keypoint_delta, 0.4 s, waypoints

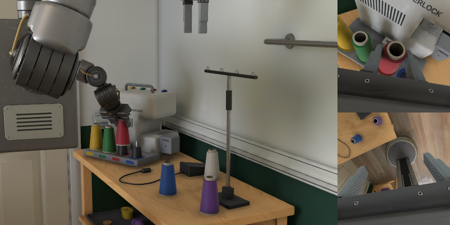R 68 5 1311, 0 100 0, 27 0 -96, 110. L -187 385 1984, 20 65 73, 96 0 -27, 42. Base. Camera 544, 0 17 99, 100 0 0

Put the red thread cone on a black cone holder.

R500500500 L500538500496499501505500498
